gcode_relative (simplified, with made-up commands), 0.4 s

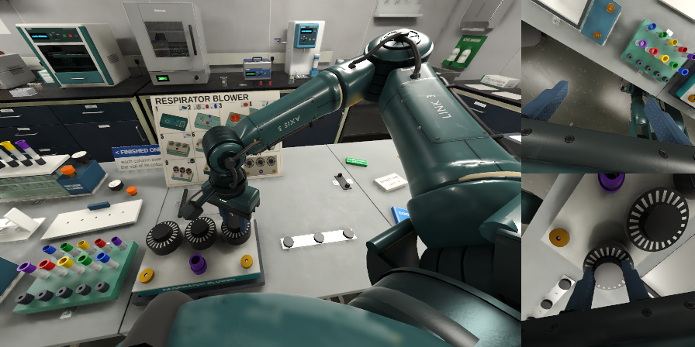R 346 -84 109, 0 1 -100, 79 62 1, 38. L 373 425 265, 0 0 -100, 0 -100 0, 110. Base. Head -26 41. Camera 105 -36 474, 68 -33 -66, -43 -90 0

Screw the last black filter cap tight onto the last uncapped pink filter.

T1 G91 G1 X0.3 Y0.2 Z-0.2 A0.1 B0.0 C0.0 S47.4
